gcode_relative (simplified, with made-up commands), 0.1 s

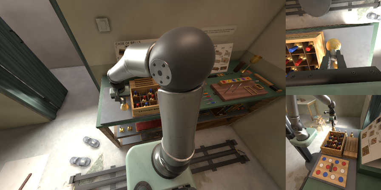R 393 199 180, 0 0 -100, 0 100 0, 16. Camera 7 136 703, 62 -12 -77, -18 -98 0

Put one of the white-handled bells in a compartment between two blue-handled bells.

G91 G1 X-0.7 Y-20.6 Z10.2 A0.0 B0.0 C0.0 S0.0
